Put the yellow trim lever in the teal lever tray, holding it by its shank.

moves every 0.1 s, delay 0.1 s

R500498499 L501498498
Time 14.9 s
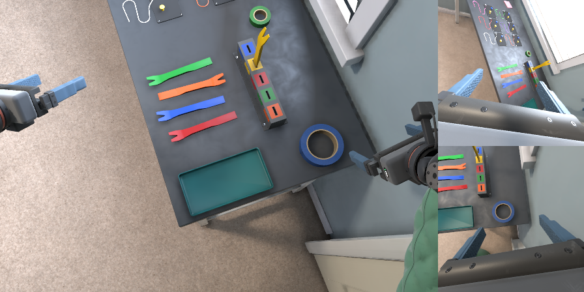C574 R579671297491588548590487541110e574681159 L425655324544560567589461476110e346637174

L508501502500501501500
L518505507500504502500
L531510513501507503500
R501499499 L540513518501510504500
L545514520501512506500
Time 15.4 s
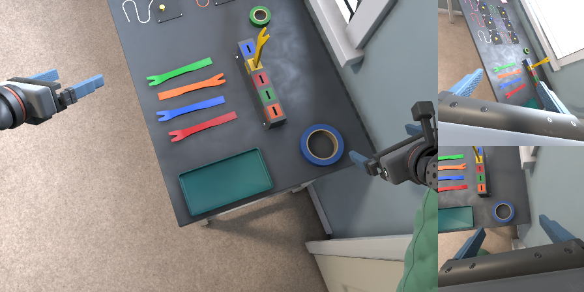C574 R579671297491588547590487541110e574681160 L437659329547562563588465468110e348638186

L547513520501514507495
L547513519501516507500
L548513520501517508486
L548513519502518508500
L548513520502519508483
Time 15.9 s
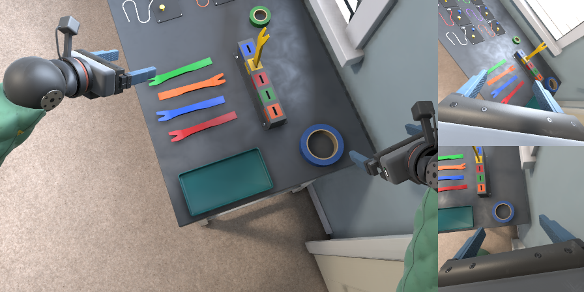C574 R579671297492588547590487541110e574681159 L460667340554567551581476446093e352635208

L548513520502519508500
L547513520503519507485
L548515519503519507500
L547516519503518507490
R500499498 L546518518503517506500
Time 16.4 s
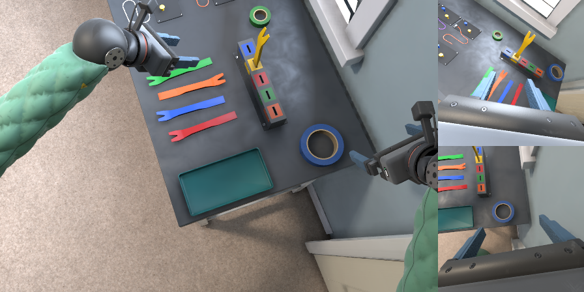C574 R579671297492588547590487541110e574681159 L485676351559573535559489420052e368637233

L545520517503516506500
L543523516503515505500
L537523514503512504500
L530522510502509503500
L522518507502506502500
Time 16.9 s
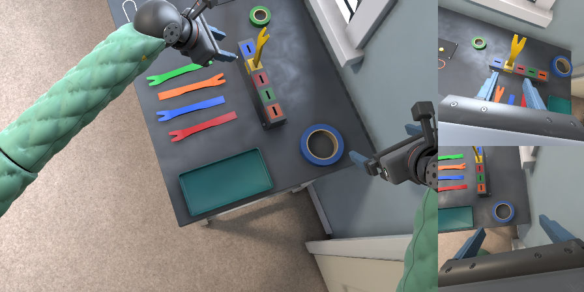C574 R579671297491588547590487541110e574681159 L508690361560577522535498407051e394644251

L512511503501503501500
L504503500501501501500
hold
hold
hold
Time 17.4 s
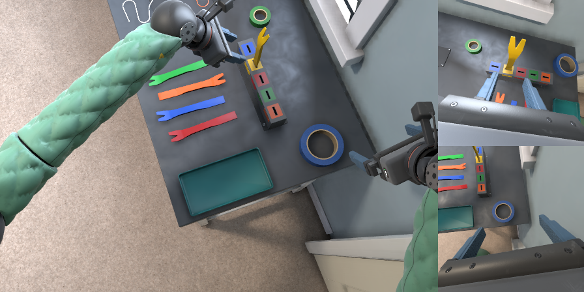C574 R579671297491588548590487541110e574681159 L512693362560577521533500405051e398645252

L501498499
hold
L501496498
hold
hold
hold
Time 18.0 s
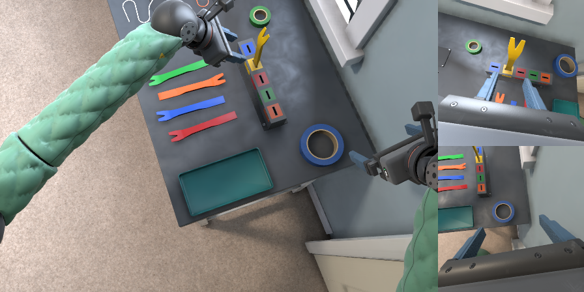C574 R579671297491588547590487541110e574681159 L512693362560577521533500406051e398644252

hold
L507507502500500500497e517507503
L514517505e527511505
L520525507
L521526508501500500494
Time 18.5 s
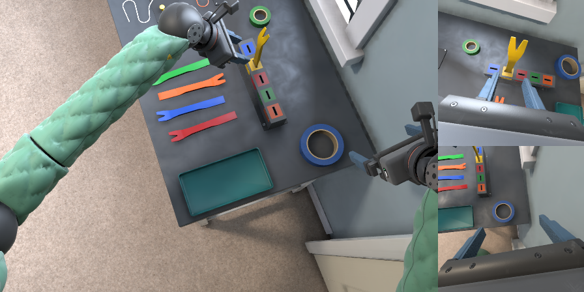C574 R579671297491588548590487541110e574681159 L516698363560577520533500405048e402647253

L519523507
L514517504
L510511502
L507506501
L503502500
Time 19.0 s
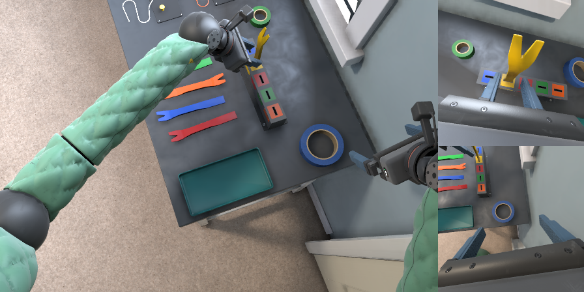C574 R579671297491588548590487541110e574682159 L524709366560577521532500405042e413650254

hold
hold
L501497499500500500460
hold
hold
hold
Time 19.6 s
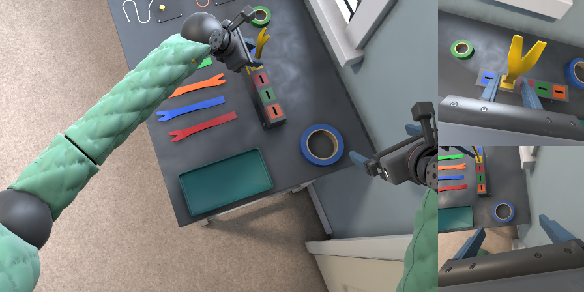C574 R579671297491588548590487541110e574681159 L524709367560577521532500405027e415651255

hold
hold
hold
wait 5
L499487498
L499474498
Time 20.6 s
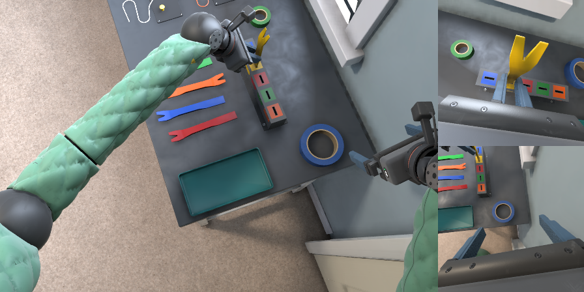C574 R579671297491588548590487541110e574682159 L524709366560577521532500405017e415651255

L499465499
L499463496501501501500
L497467485506508503500e489493502
L493475471512516506500
L491486461517524508500
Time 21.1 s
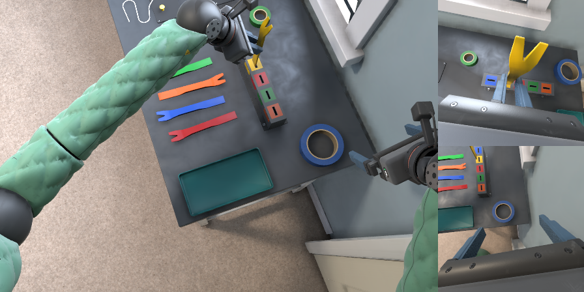C574 R579671297491588547590487541110e574682159 L523693363559578521525507403017e408646256

L490495457520529510500
L491502457522532510500
L491504461522533510500
L492506464522533509500
L493506466522532509500
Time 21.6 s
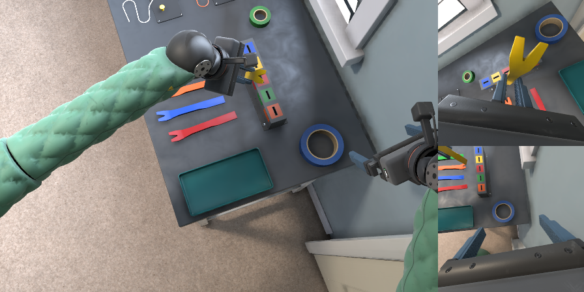C574 R579671297491588548590487541110e574681159 L518692342557580520470543415017e390640252

L493506466522532509500
L493506467521531508500
L492507467522532507500
L493508468523533507500
L494507470523531506500
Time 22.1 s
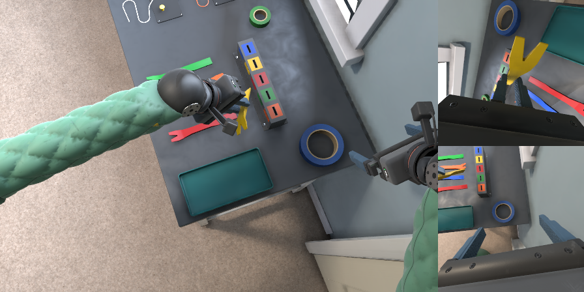C574 R579671297491588548590487541110e574681159 L513697325557580520426560469017e377631249

L494508469524531506500
L494510469524531506500
L494511469524531506500
L493512468525531505500
L493514467526531505500
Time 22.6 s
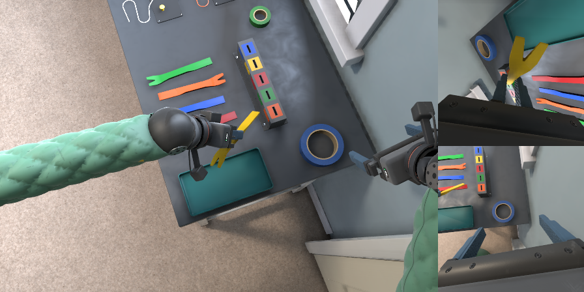C574 R579671297491588547590487541110e574681159 L509703308561576522425546547017e366622247

L493516467526529504500
L494519467525528504500
L494523468525526504500
L495527471523523504500
L497526478516516503500
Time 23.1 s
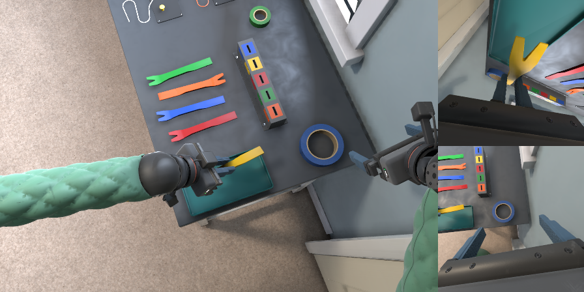C574 R579671297491588548590487541110e574681159 L506714293567571524456512589017e362620244

L499520489509509501500
L500512495
hold
L500498498
hold
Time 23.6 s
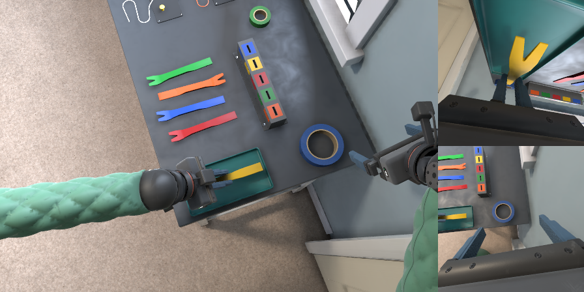C574 R579671297491588547590487541110e574681159 L505722289568569524466501594017e363623242

hold
hold
L501507499501500500500
L501515500502501500500
L501516499
L500512499
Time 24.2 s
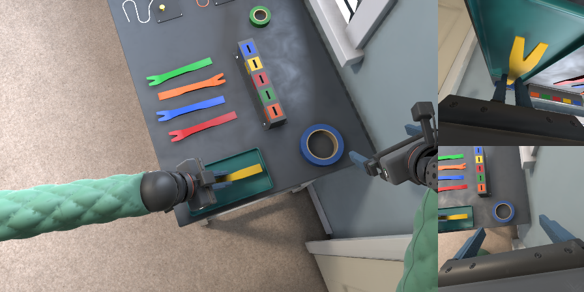C574 R579671297491588548590487541110e574681159 L505726289569569524467500594017e364626241

L500509498
L500506499
hold
hold
hold
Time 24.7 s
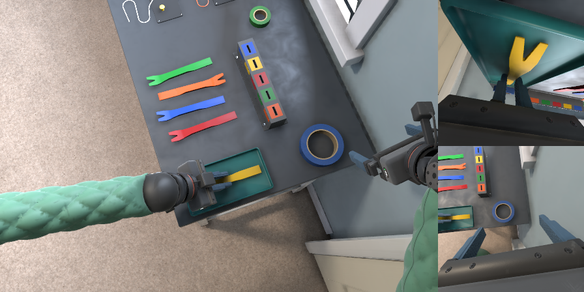C574 R579671297491588548590487541110e574681159 L505730290569568524467500594017e365627240

L501499498500500500513
hold
hold
hold
L499493498500500501504
L496485497
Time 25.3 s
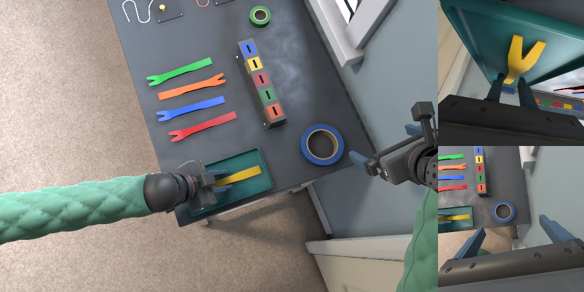C574 R579671297491588547590487541110e574681159 L505730289569569524467500594034e365627241

L491475495499500502530
L485469493499500504500
L481464491498500506540
L477462489497500507538
L476463490497500507525
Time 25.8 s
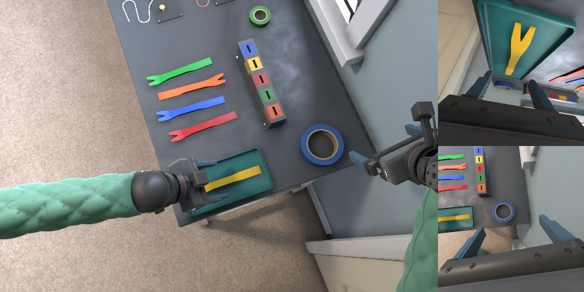C574 R579671297491588548590487541110e574681159 L499718287565573523467499594085e358617242

L478468490498500506500
L482473491
L486479493499500502500
L492486495
L496493497
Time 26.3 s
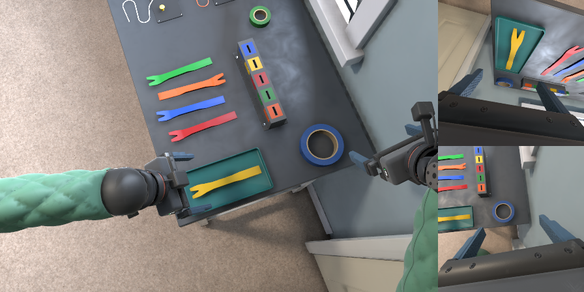C574 R579671297491588548590487541110e574681159 L488702283558579521467500594110e349600242

hold
hold
hold
hold
hold
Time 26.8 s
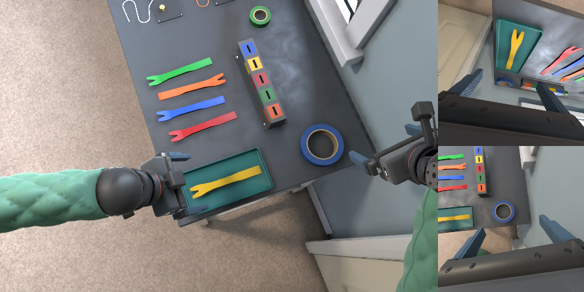C574 R579671297491588547590487541110e574681159 L487701283558579521467500594110e348598242

hold
hold
hold
hold
hold
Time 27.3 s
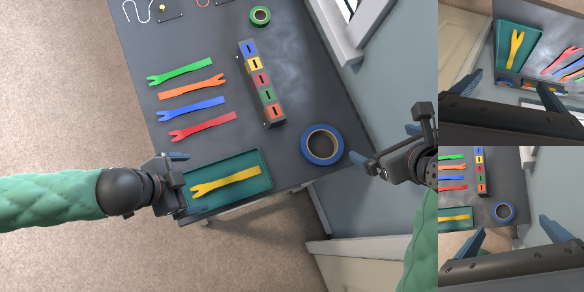C574 R579671297491588548590487541110e574681159 L487701283558579521467500594110e348598242

done
